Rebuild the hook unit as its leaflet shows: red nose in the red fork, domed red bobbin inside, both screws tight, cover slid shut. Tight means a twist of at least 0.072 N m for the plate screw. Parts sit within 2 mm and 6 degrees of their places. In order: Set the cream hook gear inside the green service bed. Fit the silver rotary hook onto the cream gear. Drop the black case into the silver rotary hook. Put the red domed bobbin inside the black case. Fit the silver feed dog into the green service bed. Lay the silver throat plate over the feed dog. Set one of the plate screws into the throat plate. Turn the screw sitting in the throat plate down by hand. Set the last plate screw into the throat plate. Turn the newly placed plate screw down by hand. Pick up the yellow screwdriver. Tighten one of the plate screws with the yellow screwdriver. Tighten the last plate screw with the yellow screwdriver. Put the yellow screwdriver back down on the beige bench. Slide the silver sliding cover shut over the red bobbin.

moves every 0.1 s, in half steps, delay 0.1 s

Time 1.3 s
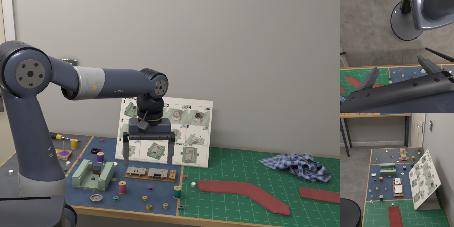C521 R491627484499600500401499484110e429548431

hold
B503502499
B510506495
B520511490
B530516485
B539521480
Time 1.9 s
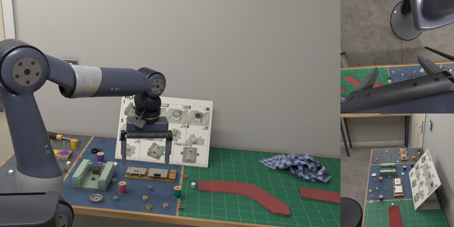C521 R487627489499600500401499487110e424548438

B547525477
B551528475
B555530472
B558530471
B559531471
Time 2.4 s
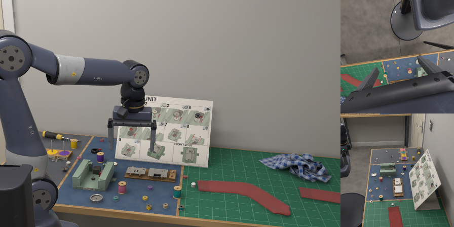C521 R475627510499600500400499497110e407548465

B556530472
B552528474
B545524478
B539521480
B531517484
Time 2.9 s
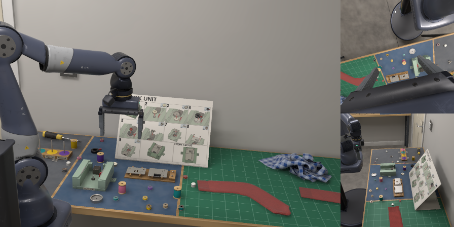C521 R465627532499600500400499506110e394548493

B521512490
B511506495
hold
hold
hold
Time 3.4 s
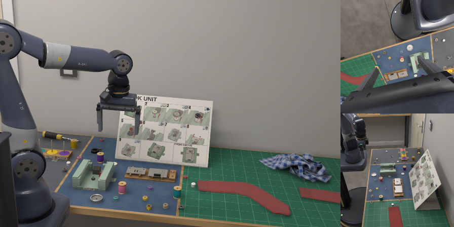C521 R464627536499600500400499508110e391548499

hold
R499502503500500500460
R499508512500496500460
R497516526500492500460
R491528546500488500460
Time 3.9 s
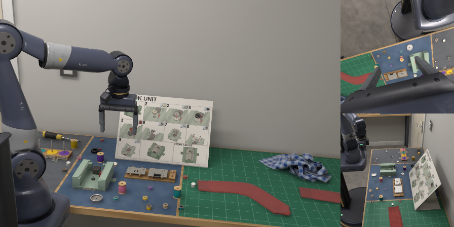C521 R463629539499600500400499505087e393548499

R488540563500482500460
R486550580500476500464
R484558595500474500500
R483562602500472500500
R483562602502470499500
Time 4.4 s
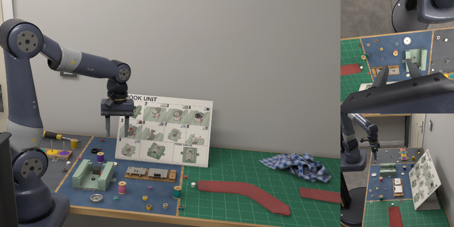C521 R459643561500600499401499483042e405548508

R482564604503470501500
R483562602503472501500
R483564602502470499500
R481564603502470499500
R481564603502470499500
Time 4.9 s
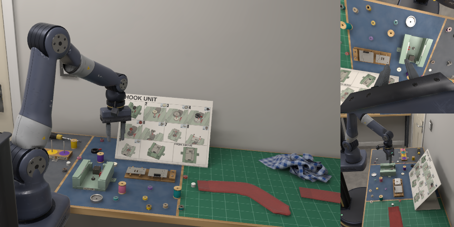C521 R454660588500600499410499457042e416554530

R483564604502470499500
R484566599503470501500
R485570589501472502500
R490572562502482499500
R494572538502490499500
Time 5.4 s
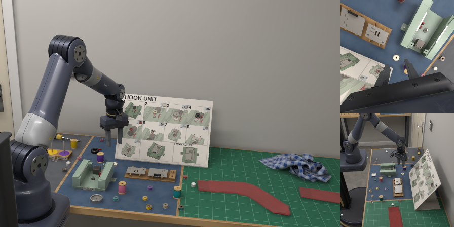C521 R449677611500600499422499437042e421565549

R497556517
R500536504
R501516497
hold
hold
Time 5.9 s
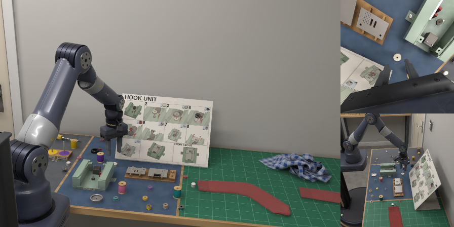C521 R449688615500600499424500435042e424572558

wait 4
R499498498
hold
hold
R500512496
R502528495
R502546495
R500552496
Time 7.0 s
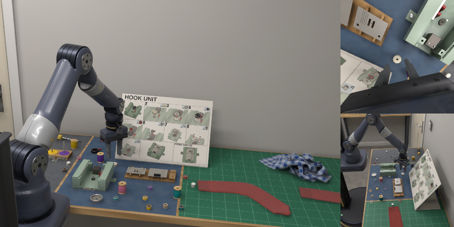C521 R449694614500600499424500435042e425575560

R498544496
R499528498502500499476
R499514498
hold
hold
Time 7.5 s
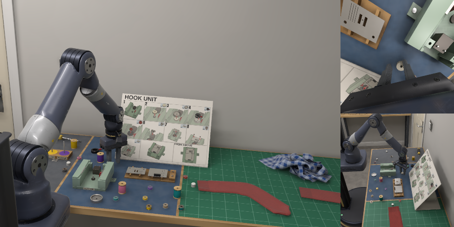C521 R448700614500600500424500435023e426578563

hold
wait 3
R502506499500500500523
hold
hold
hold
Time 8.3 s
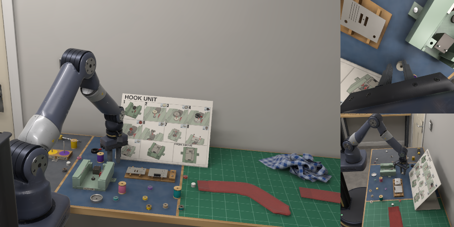C521 R449700614499600500424499435037e427578563

hold
hold
R498500496
R498488496
R499468498
R500446500
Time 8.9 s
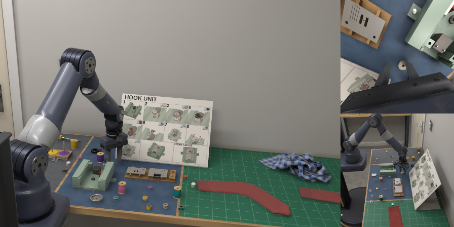C521 R449697614499600500424499435042e426576562

R502444499
R501458497
R499474498
hold
hold
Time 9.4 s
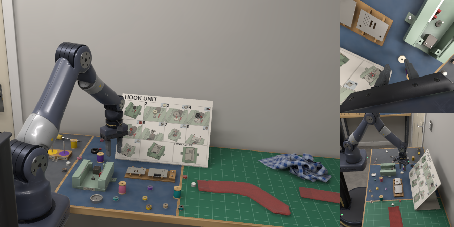C521 R449688614500600500424500435042e424571557

hold
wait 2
R494506496
R487516495
R480528496
R480538496501500497500
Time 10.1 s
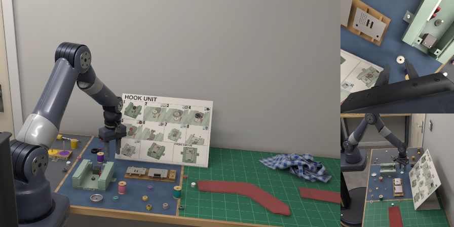C521 R446692613500600500424500435042e423572559

R487542495
R494540496
R499530498
R502520499500500500476
R501510497
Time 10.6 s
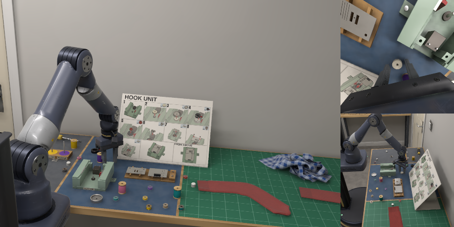C521 R445701613501600500424500435038e424577563

hold
hold
R500498500
hold
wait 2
R499486498
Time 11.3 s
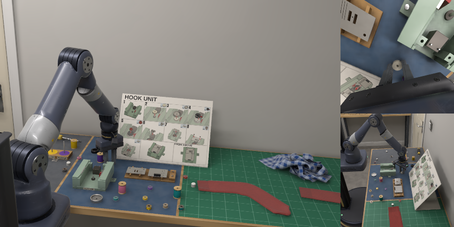C521 R445701613501600500424500435026e424577563

R499470498
R499450498
R500434496
R496414487
R491406471500492500500
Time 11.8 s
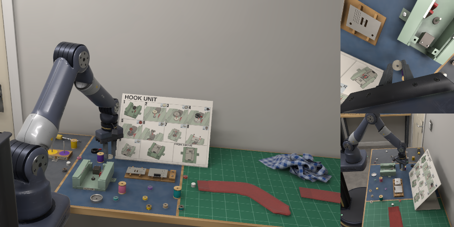C521 R444687612501600500424501435026e421569555

R480432441498466501500
R471464412498438501500
R466486398498428501500
R466498397498430501500
R469514408498436501500
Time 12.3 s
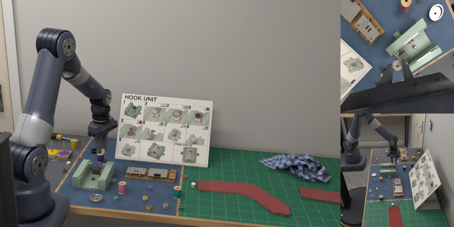C521 R437677590500600500466500406026e414556537

R475530430500448500500
R485548456500470500500
R492556475
R497548488
R498532496
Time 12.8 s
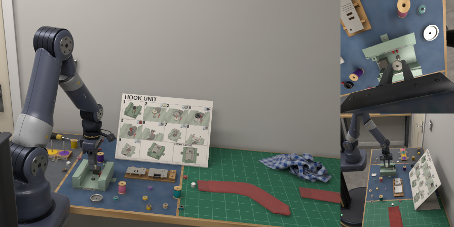C521 R433689578500600500490500400026e415557539

R500516500
hold
hold
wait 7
R501500502
hold
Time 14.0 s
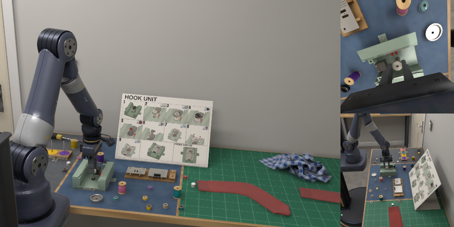C521 R433691578500600500490500400026e416558541

hold
hold
R502504495
R504508494
R503512496
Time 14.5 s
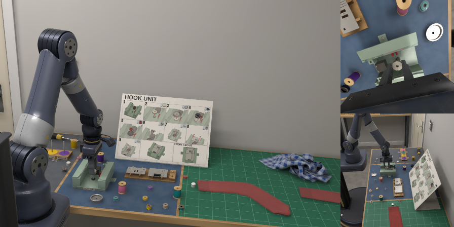C521 R434692578500600500490500400026e417559541

R501516497
R502520499
R500520500
R500520500
R500516500
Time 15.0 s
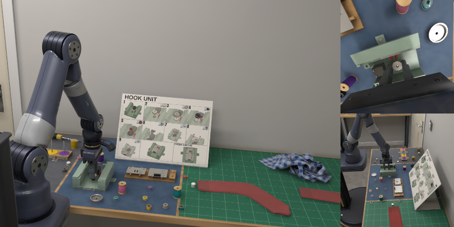C521 R434697578500600500490500400026e419562545

R500508500
R500504500
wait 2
R500504500500498500510
R500504500500498500507
R500504500500500500500
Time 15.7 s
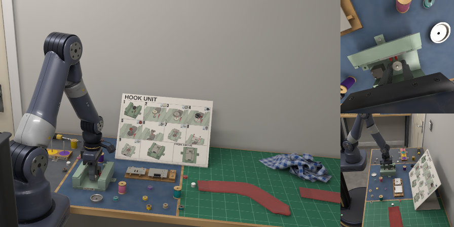C521 R434698578500600500491500400033e419562546

hold
R500490500
R500478500
R501460497
R501440497
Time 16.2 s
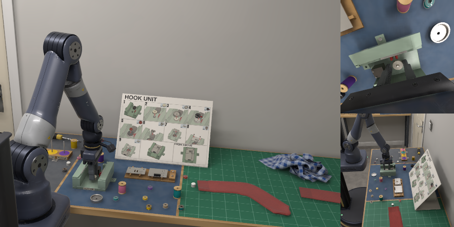C521 R434695578500600500491500400033e417560543

R502428490500508500527
R507430477500524500500
R508446467498544501500
R508468467498566501500
R508486467500580500500
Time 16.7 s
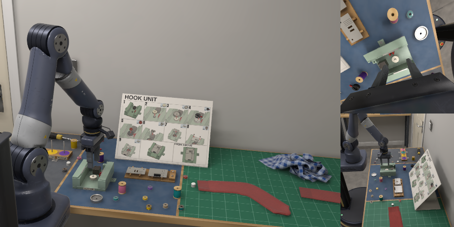C521 R435679573500600500467500406060e412552527

R509494464500584500500
R511496459500584500500
R511498459500584500500
R512500456500586500500
R513500458500584500500
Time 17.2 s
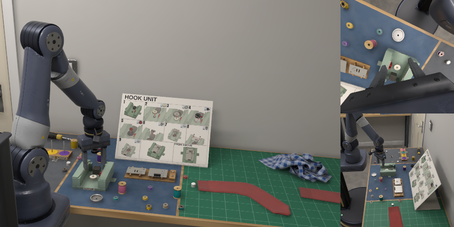C521 R438677563500600500410500457060e411551520

R510500457500584500500
R511502459500584500500
R510504462500582500500
R508510467500582500500
R507520472499568498500
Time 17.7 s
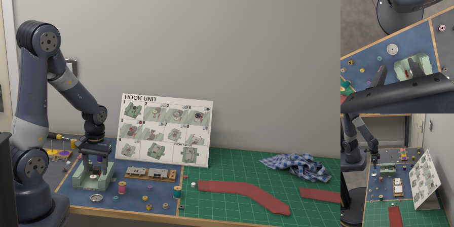C521 R441678552500600500406500534060e410550516

R506536475499540498500
R506542479500520500500
R505536491
R501522497
R500510500
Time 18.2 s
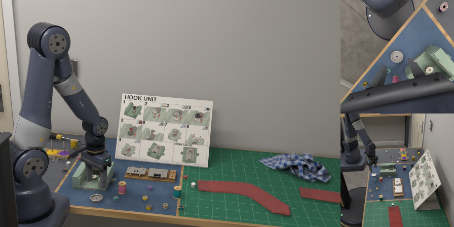C521 R442687548500600500419500559060e418552522

hold
hold
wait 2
R499508498
R499520498
R502536499
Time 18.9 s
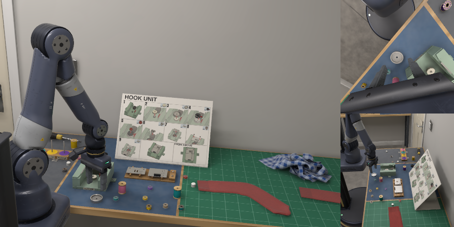C521 R442689547500600500419500559060e420553524

R502546499
R501544497
R499538498
R500530500
R500522500500500500476
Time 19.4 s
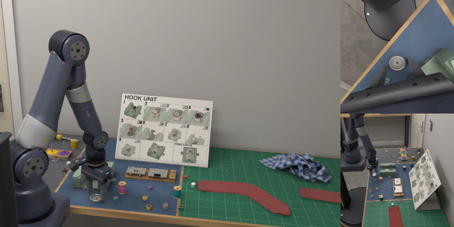C521 R442700547500600499419500559060e430560534

hold
hold
hold
hold
R500500500
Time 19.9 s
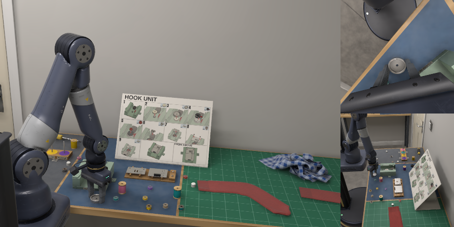C521 R443702547500600499419500559045e431561535

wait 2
R500486500
R500468500
R499444498
R498424501500498500500
R496414511500492500500
R493418523500478500500
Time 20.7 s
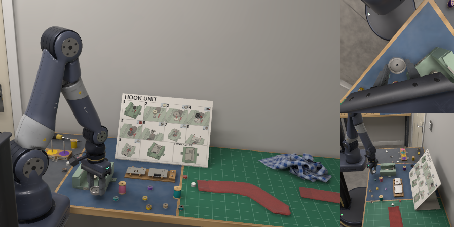C521 R442688548500600500418500558045e416552521

R493444528500452500500
R493472528500426500500
R492488530498414501500
R492492533498412501500
R491496536500414500500
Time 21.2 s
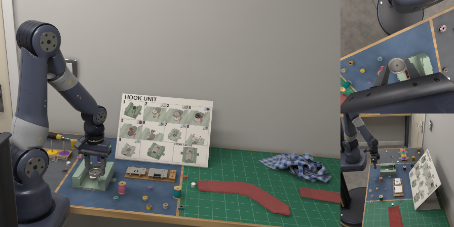C521 R440678555500600499400500503045e410550518

R490498538501412502500
R488500539500412500500
R489500541500412500500
R490500538500414500500
R491500537500414500500
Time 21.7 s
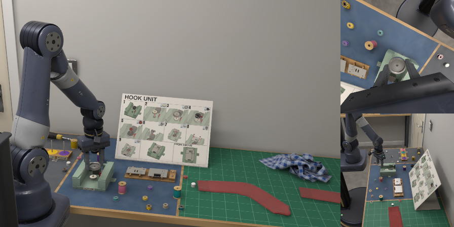C521 R437677566500600499430500428045e411551523

R490504534500414500500
R491508531500412500500
R493510526500416500500
R493514523500426500500
R493532523501452502500
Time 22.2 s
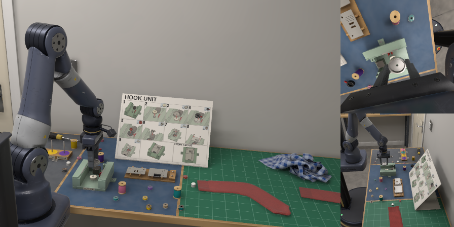C521 R435680575500600499503499400045e412554530

R495550522501480502500
R498546514
R497532504
R499516498
hold
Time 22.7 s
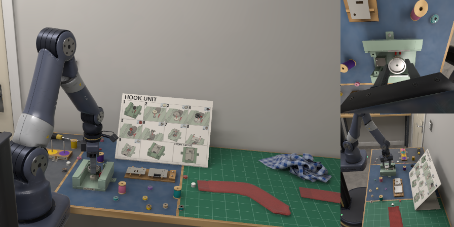C521 R433690578500600500518500402045e416558540

hold
hold
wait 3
R499502498
R498506496
R498514496
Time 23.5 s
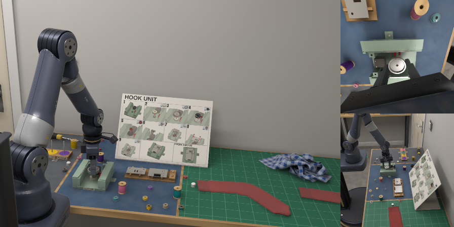C521 R433691578500600500518500402045e416559541

R499520498
R501522497
R502520499
hold
hold
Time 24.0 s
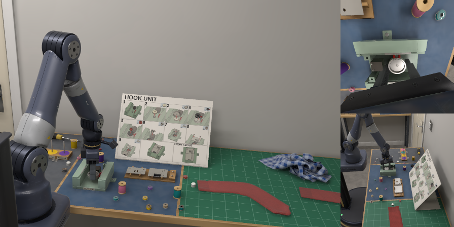C521 R433696578500600500518500402045e418561544

R500500500
hold
R499500498500500500510
R499500498500500500506
hold
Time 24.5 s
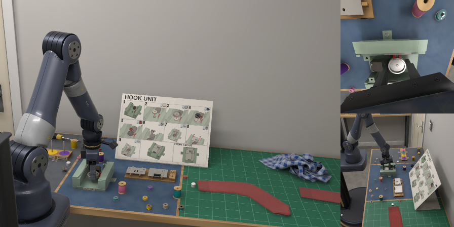C521 R433696578500600500518500402051e418561545

hold
R500496500
R500484500
R500468500
R499442503
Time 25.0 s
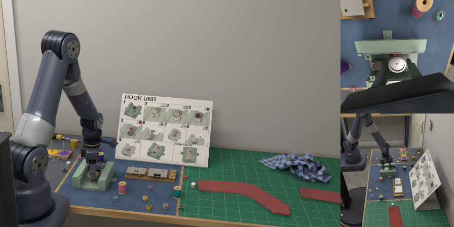C521 R433693578500600500518500402051e417559542

R498424510500506500500
R495432527500530500500
R494454543500558500500
R493474559500578500500
R490488567500588500500
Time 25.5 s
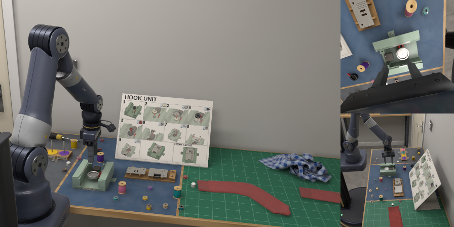C521 R432678587500600500480500402051e412555535

R487498571500590500500
R488500572503590501500
R489500574503592501500
R488498572502592499500
R488500572502590499500
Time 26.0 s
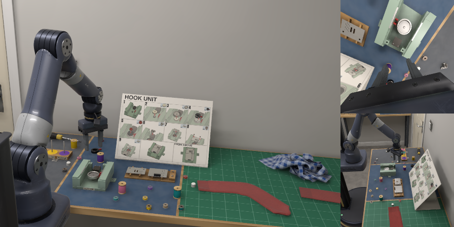C521 R428677607501600500413500451051e411561547

R488500572503592501500
R490500571501592502500
R490498571501590502500
R488500572503592501500
R489500570502590499500
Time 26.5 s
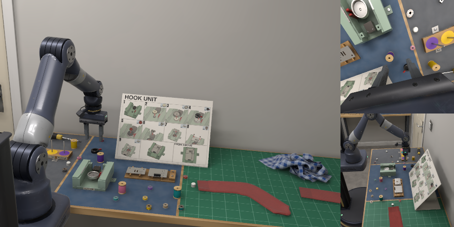C521 R425678627500600500406500534051e411570560

R488502568502590499500
R489506565503588501500
R493520550503570501500
R495534536500544500500
R496538520500522500500
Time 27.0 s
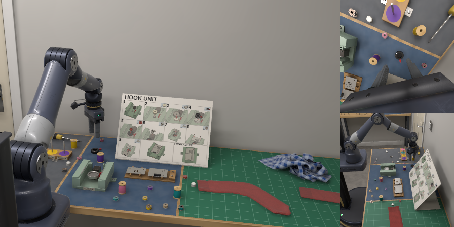C521 R422682643500600499449501586051e410581571

R499530507
R502516499
hold
hold
hold
hold
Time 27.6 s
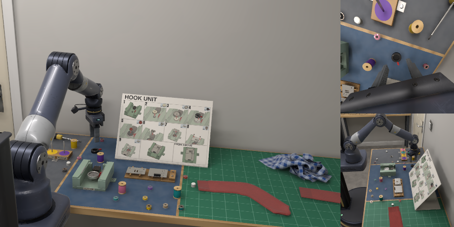C521 R422687644500600499451501587051e411583573

hold
hold
R500498496
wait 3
R500514496501504502500
R501530493503506501500
R501546493500506500500
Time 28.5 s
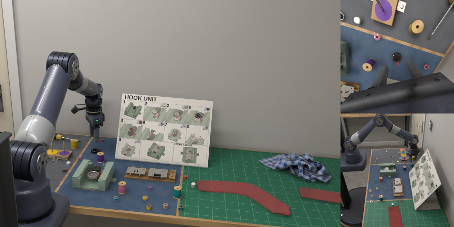C521 R422689643500600500452500588051e411584573

R500552496500504500500
R501548497
R501530497500502500475
R499514498
hold
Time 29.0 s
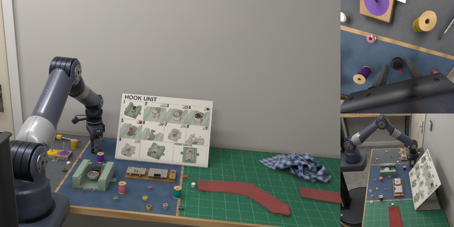C521 R422700642500600500455500589051e412589577

hold
hold
hold
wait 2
R501484497
R501466497
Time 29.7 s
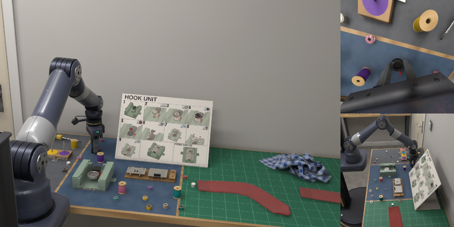C521 R422699643500600500455500589035e412589577

R501442497
R502424495
R506412471500506500500
R509416440500514500500
R514446409501522502500
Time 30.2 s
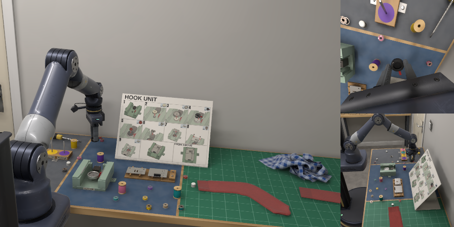C521 R423680636500600500459500591035e411575566

R518480389500528500500
R519496379500530500500
R518498376500530500500
R518498376498530501500
R519500379498530501500
